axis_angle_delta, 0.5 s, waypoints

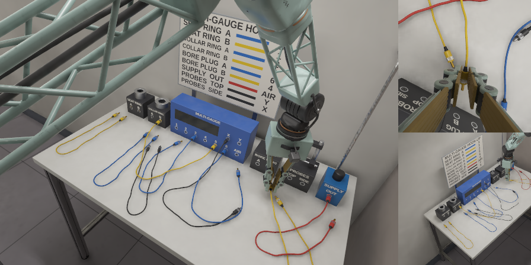R 874 -332 64, 0 -1 -100, -39 92 -1, 13. Base. Camera 193 -384 754, 70 37 -62, 52 -85 8

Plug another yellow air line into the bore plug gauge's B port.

position: 3.0 3.0 0.9; rotation: 0.01 0.01 -1.00 19.4; gripper: 0.0
base: 0.0 0.0 0.0
